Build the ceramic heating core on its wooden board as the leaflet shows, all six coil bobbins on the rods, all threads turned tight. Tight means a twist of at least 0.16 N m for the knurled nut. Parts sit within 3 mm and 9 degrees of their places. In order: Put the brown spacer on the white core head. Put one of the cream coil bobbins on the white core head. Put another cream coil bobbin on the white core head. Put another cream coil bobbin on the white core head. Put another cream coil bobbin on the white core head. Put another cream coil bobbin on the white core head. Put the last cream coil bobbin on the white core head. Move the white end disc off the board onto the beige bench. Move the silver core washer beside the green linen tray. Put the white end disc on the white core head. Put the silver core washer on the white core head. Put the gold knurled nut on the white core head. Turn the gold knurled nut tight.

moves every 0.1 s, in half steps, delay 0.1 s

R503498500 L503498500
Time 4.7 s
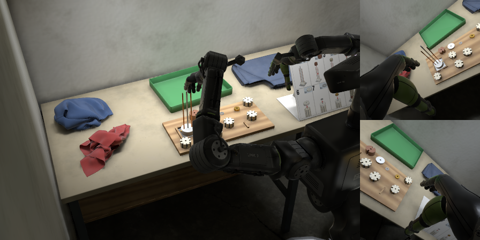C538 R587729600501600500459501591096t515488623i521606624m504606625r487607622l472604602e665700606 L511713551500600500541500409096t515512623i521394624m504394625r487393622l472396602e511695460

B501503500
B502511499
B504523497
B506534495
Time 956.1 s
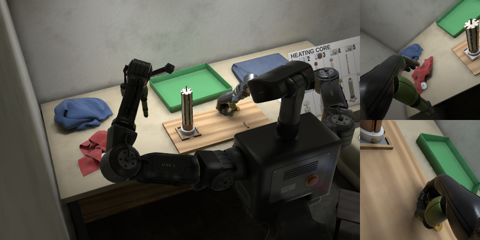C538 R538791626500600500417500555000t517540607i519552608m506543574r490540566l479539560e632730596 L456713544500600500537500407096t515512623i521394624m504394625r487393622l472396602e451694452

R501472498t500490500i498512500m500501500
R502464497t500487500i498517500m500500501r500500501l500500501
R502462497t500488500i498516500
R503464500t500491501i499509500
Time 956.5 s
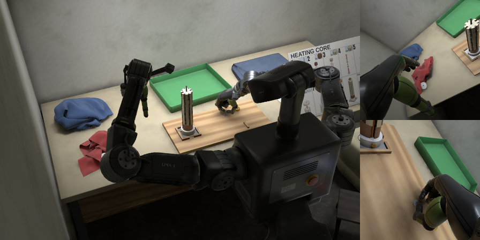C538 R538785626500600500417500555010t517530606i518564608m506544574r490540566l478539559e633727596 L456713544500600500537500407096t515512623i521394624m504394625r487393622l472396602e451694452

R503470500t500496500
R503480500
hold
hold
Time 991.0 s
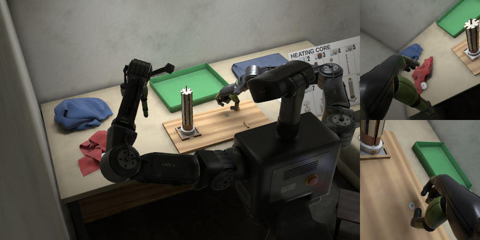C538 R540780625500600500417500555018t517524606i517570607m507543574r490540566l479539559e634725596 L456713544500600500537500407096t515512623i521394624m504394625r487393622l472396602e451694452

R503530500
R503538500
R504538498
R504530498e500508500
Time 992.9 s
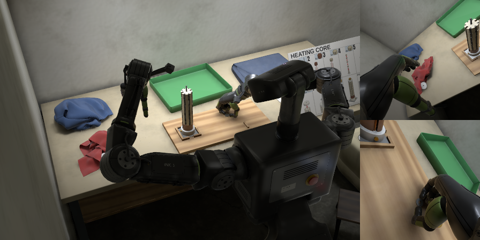C538 R540791626500600500417500555010t517526606i518560608m507543574r490540566l479539559e634730596 L456713544500600500537500407096t515512623i521394624m504394625r487393622l472396602e451694452

Ri500495500
Ri500495500
Ri501495500
Rt500502500i500499499
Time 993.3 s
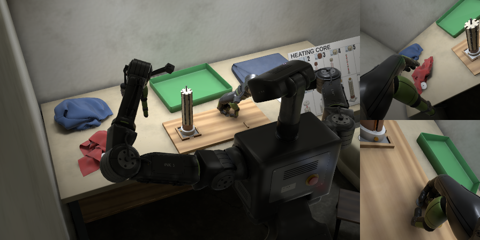C538 R540791626500600500417500555008t517525606i519554608m507543574r490540566l479539559e634730596 L456713544500600500537500407096t515512623i521394624m504394625r487393622l472396602e451694452

Rt501505499i501498498m500500497r500500497l500500498
Rt501505500i500499500m499500500r500500501l500499500
Rt500505500r500500501l500500501
Rt500504501m500500502l500500501
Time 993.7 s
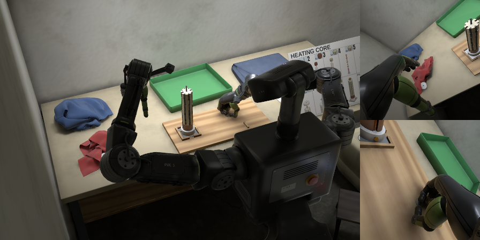C538 R540791626500600500417500555003t518529606i520552607m506543573r490540564l479539558e634730596 L456713544500600500537500407096t515512623i521394624m504394625r487393622l472396602e451694452

Rt500505500
Rt500505500
Rt500505500
Rt500505500
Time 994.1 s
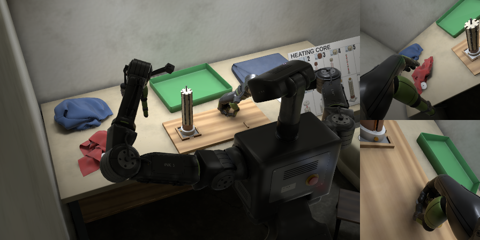C538 R540791626500600500417500555000t518536606i519551608m507543574r490540566l478539559e634730596 L456713544500600500537500407096t515512623i521394624m504394625r487393622l472396602e451694452

Rt500505500
Rt500505500
Rt500500499
Rt500502498i500497498m500500498r500500499l500500499
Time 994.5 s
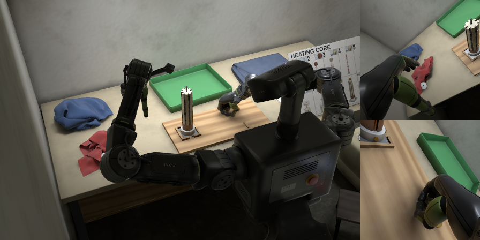C538 R540791626500600500417500555000t517540607i519552608m507543574r490540566l478539559e634730596 L456713544500600500537500407096t515512623i521394624m504394625r487393622l472396602e451694452

R501492498t500500498i500498498
R501480498t500495501i499507500m500500499
R504468498t500488501i498516500m500500501l501500501
R504462498t500487500i498517500r500500501
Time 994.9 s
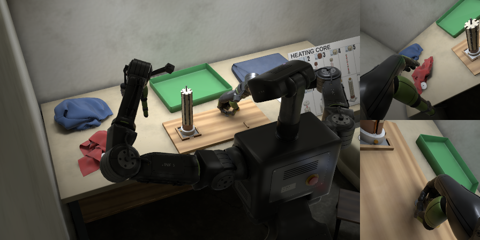C538 R540788626500600500417500555000t517535607i518558608m507543573r490540565l478539559e634728596 L456713544500600500537500407096t515512623i521394624m504394625r487393622l472396602e451694452

R501462498t500490500i499512500
R501464498t499493501
R503474500t500497500
hold
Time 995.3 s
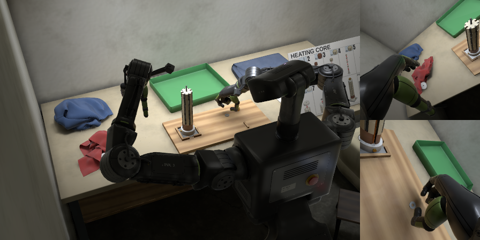C538 R540781625500600500417500555018t517524607i517570608m507543574r490540566l479539560e634725596 L456713543500600500537500407096t515512623i521394624m504394625r487393622l472396602e451694452

R503496500
hold
hold
R501514498
R501532498
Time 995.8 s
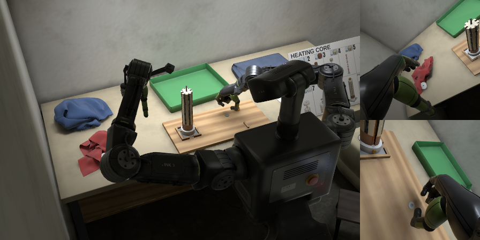C538 R540781626500600500417500555018t517524606i517570608m507543574r490540566l479539560e635725596 L456713544500600500537500407096t515512623i521394624m504394625r487393622l472396602e451694452

R501540498
R501538498
R501528498
R503520500e500502500
